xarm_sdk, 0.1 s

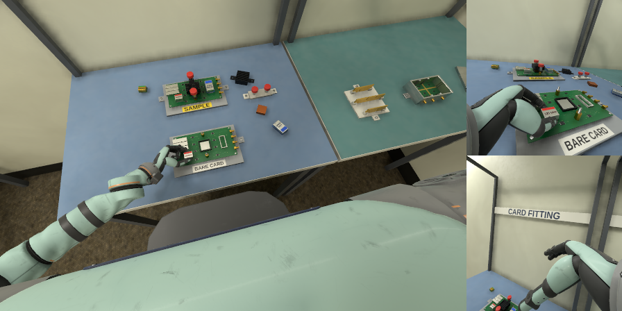R 414 -279 473, 23 70 -68, 93 6 37, 81, tips 13 -10 103, 18 89 104, 3 90 105. L 351 62 24, 0 -81 -59, -100 1 -1, 5, tips 17 -29 103, 14 -55 104, 5 -38 54. Base. Head -14 63. Camera 80 -16 610, 38 -11 -92, -24 -97 1
right.set_servo_cartesian([413.7, -278.8, 473.1, 151.4, -39.7, 112.7])
right.set_gripper_position(850)
right.move_thumb(12.6, -10.3, 103.3)
right.move_index(17.8, 89.0, 104.3)
right.move_middle(3.4, 89.6, 105.3)
left.set_servo_cartesian([350.6, 62.2, 23.8, -179.5, -54.1, -91.0])
left.set_gripper_position(51)
left.move_thumb(16.8, -28.9, 102.9)
left.move_index(14.4, -54.8, 104.2)
left.move_middle(5.3, -37.8, 53.8)
base.move(0.0, 0.0, 0.0)
head.move(-13.8, 63.5)

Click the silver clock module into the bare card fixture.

right.set_servo_cartesian([413.7, -279.0, 473.0, 151.4, -39.7, 112.7])
left.set_servo_cartesian([350.2, 61.6, 9.2, -180.4, -53.3, -90.0])
left.set_gripper_position(0)
left.move_thumb(21.5, -72.7, 67.6)
left.move_index(24.7, -8.3, 67.1)
left.move_middle(5.3, -37.4, 53.2)
base.move(-0.2, 0.0, 0.0)
